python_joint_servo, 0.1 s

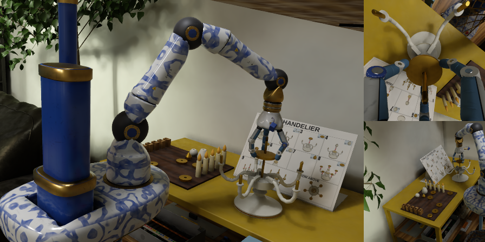R joints 36 23 -3 96 1 61 -131, 424 -285 207, -1 0 -100, -4 100 1, 72, tips 0 -44 146, 38 21 146, -38 22 146. Torso joints 508. Base. Camera -631 -772 582, 75 62 -25, 65 -76 7
arm.servo_j([0.626, 0.399, -0.048, 1.682, 0.021, 1.069, -2.287])
arm.gripper.move(0.072)
arm.move_thumb(0.000, -0.044, 0.146)
arm.move_index(0.038, 0.021, 0.146)
arm.move_middle(-0.038, 0.022, 0.146)
torso.move(0.508)
base.move(0.000, 0.000, 0.000)

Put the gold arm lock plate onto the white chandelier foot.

arm.servo_j([0.627, 0.425, -0.046, 1.712, 0.022, 1.010, -2.287])
arm.gripper.move(0.057)
arm.move_thumb(0.000, -0.030, 0.144)
arm.move_index(0.020, 0.010, 0.141)
arm.move_middle(-0.021, 0.013, 0.143)
